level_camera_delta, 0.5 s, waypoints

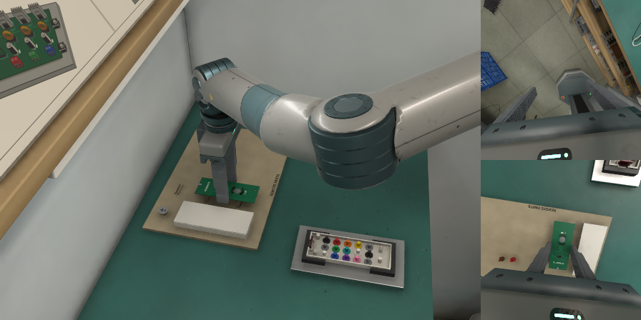R -62 745 779, 0 100 1, -27 1 -96, 49. L 591 461 161, 0 100 0, -76 0 65, 128. Base. Camera 785, -3 65 76, 100 5 0

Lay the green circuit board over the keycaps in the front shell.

R581465441500498500494 L501500500500500500500 B500500500
